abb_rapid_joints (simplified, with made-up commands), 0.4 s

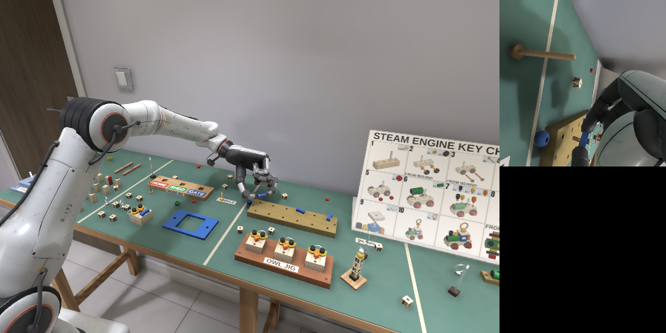R joints 11 37 79 -92 95 19, 595 -340 46, -66 -46 -59, 57 -82 0, 11, tips 24 44 154, 25 88 156, 9 64 89, -15 60 80, -31 59 72. Torso joints 364. Camera -124 -455 530, 87 19 -45, 23 -97 2
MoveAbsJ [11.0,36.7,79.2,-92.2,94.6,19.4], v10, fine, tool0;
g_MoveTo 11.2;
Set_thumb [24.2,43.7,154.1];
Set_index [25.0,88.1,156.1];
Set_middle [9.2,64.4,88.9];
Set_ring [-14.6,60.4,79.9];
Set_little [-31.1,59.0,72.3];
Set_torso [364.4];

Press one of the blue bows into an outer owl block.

MoveAbsJ [9.5,41.8,75.7,-99.0,101.8,13.6], v80, fine, tool0;
g_MoveTo 0.0;
Set_thumb [25.4,49.7,152.2];
Set_index [25.9,82.4,153.9];
Set_middle [9.2,64.4,88.8];
Set_ring [-14.9,60.1,80.2];
Set_little [-30.3,58.5,72.8];
